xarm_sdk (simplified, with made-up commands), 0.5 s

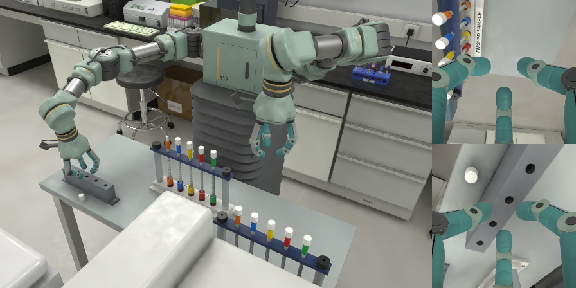R 613 -264 96, -18 0 -98, -98 0 18, 28, tips 0 -22 146, 20 11 146, -19 11 147. L 519 315 340, 0 0 -100, -78 -62 0, 32, tips 0 24 147, 21 -12 147, -21 -12 147. Base. Camera 1181 557 831, -71 -42 -57, -51 86 1
right.set_servo_cartesian([613.1, -263.5, 95.7, 169.8, 0.2, -89.9])
right.set_gripper_position(170)
right.move_thumb(0.0, -22.1, 146.3)
right.move_index(19.6, 11.3, 146.5)
right.move_middle(-19.0, 10.9, 146.7)
left.set_servo_cartesian([518.9, 315.4, 339.5, 180.0, -0.1, -51.7])
left.set_gripper_position(190)
left.move_thumb(0.0, 23.8, 146.6)
left.move_index(20.8, -12.0, 146.7)
left.move_middle(-20.7, -11.9, 146.8)
base.move(0.0, 0.0, 0.0)

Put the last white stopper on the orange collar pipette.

right.set_servo_cartesian([610.8, -263.1, 97.0, 169.9, 0.2, -89.9])
right.move_thumb(0.0, -22.2, 146.3)
right.move_index(19.6, 11.4, 146.4)
right.move_middle(-19.1, 11.0, 146.6)
left.set_servo_cartesian([516.5, 315.3, 340.5, 180.0, -0.2, -51.7])
left.set_gripper_position(188)
left.move_thumb(0.0, 23.9, 146.6)
left.move_index(20.3, -11.7, 146.7)
left.move_middle(-21.1, -11.4, 146.8)
base.move(17.4, 0.0, 0.0)
